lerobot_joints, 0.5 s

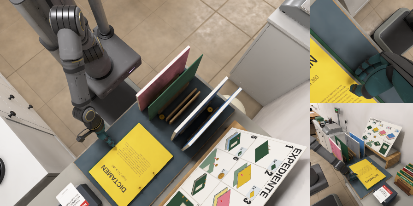R joints 20 6 -22 133 40 28 105, 391 -210 881, 88 -2 -48, -48 0 -88, 21, tips 12 22 104, 19 56 105, 5 55 105. Torso joints 497. Base. Camera 605 -162 1833, -21 21 -95, 72 69 0
{"j1.pos": 20.4, "j2.pos": 6.4, "j3.pos": -21.8, "j4.pos": 132.6, "j5.pos": 40.1, "j6.pos": 28.0, "j7.pos": 105.4, "grip.pos": 26, "thumb_x.pos": 12.1, "thumb_y.pos": 22.1, "thumb_z.pos": 104.3, "index_x.pos": 19.5, "index_y.pos": 56.3, "index_z.pos": 105.0, "middle_x.pos": 5.2, "middle_y.pos": 54.7, "middle_z.pos": 105.0, "t1.pos": 496.8, "forward.pos": 0.0, "left.pos": 0.0, "turn_left.pos": 0.0}

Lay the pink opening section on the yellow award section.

{"j1.pos": 18.8, "j2.pos": 1.7, "j3.pos": -22.8, "j4.pos": 119.1, "j5.pos": 20.2, "j6.pos": 50.7, "j7.pos": 107.4, "grip.pos": 32, "thumb_x.pos": 12.2, "thumb_y.pos": 20.3, "thumb_z.pos": 104.3, "index_x.pos": 19.5, "index_y.pos": 58.2, "index_z.pos": 105.1, "middle_x.pos": 5.5, "middle_y.pos": 59.4, "middle_z.pos": 104.9, "t1.pos": 496.8, "forward.pos": -0.1, "left.pos": 0.2, "turn_left.pos": 0.0}
